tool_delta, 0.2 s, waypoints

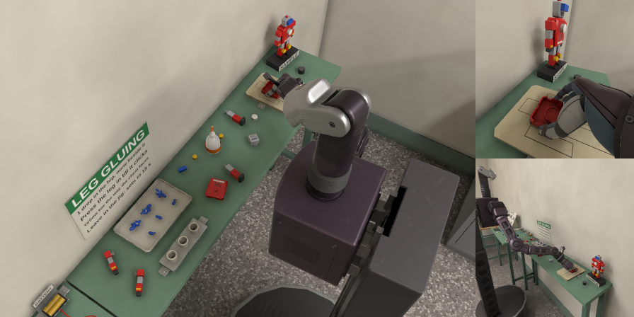R 123 1203 1156, -48 82 31, 55 0 84, 35, tips 13 6 104, 13 70 105, 5 38 53, -9 35 47, -18 35 43. Base. Camera 1228, 0 81 58, 100 0 0

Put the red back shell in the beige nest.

R500500500500500500485t500502500i500497500m500500500r500500500l500500500
